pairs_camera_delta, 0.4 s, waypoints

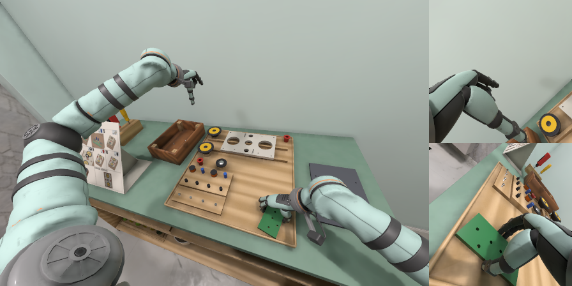R 191 230 485, 13 76 64, -80 -30 52, 53, tips 13 7 104, 17 72 105, 3 73 105. L -66 -193 574, 27 47 84, -29 87 -39, 61, tips 13 11 103, 13 -89 104, 5 -37 63. Base. Head 34 29. Camera 526, -13 -76 -64

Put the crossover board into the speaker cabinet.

R: position x=+0 y=+0 z=+0 grip=-18 thumb thumb_x=+1 thumb_y=+23 thumb_z=-3 index index_x=+0 index_y=-16 index_z=-1 middle middle_x=+0 middle_y=-8 middle_z=-1 | L: position x=+0 y=+0 z=+0 grip=+1 thumb thumb_x=+0 thumb_y=+0 thumb_z=+0 index index_x=+1 index_y=+0 index_z=+0 middle middle_x=+1 middle_y=+1 middle_z=+0 | base forward=+0 left=+0 turn_left=+0.0
